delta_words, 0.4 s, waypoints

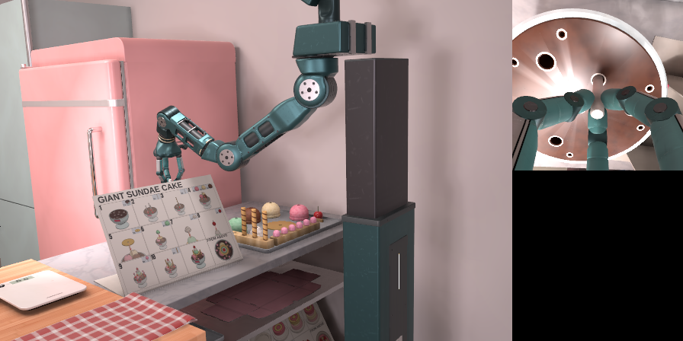R -317 335 1829, 2 100 0, 39 -1 -92, 6, tips 0 -12 151, 11 6 152, -8 5 152. Base. Camera 563, -1 16 99, 100 4 0

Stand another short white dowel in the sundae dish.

R down 12 close 6t500511494i485490491m516491490 B500500500
